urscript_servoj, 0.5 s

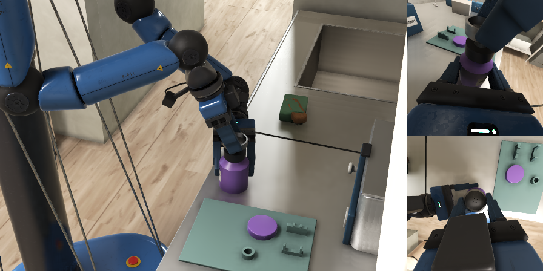R joints -24 -8 114 -5 -83 10, 443 -75 129, 39 8 -92, 23 -97 1, 50. L joints -14 4 59 84 -60 69, 446 -70 46, 19 -93 -31, -98 -20 0, 63. Torso joints 844. Base. Camera 600 -984 799, -19 79 -58, 97 23 -1
servoj([-0.4160, -0.1411, 1.9843, -0.0813, -1.4402, 0.1786]) # right
rq_move(119) # right
servoj([-0.2390, 0.0762, 1.0331, 1.4615, -1.0440, 1.2113]) # left
rq_move(85) # left
set_torso([0.844])
set_base([0.000, 0.000, 0.0000])

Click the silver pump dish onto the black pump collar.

servoj([-0.4143, -0.1316, 1.9819, -0.0783, -1.4591, 0.1758]) # right
rq_move(57) # right
servoj([-0.2392, 0.0810, 1.0191, 1.4633, -1.0423, 1.2004]) # left
rq_move(100) # left
set_base([0.000, 0.000, -0.0004])
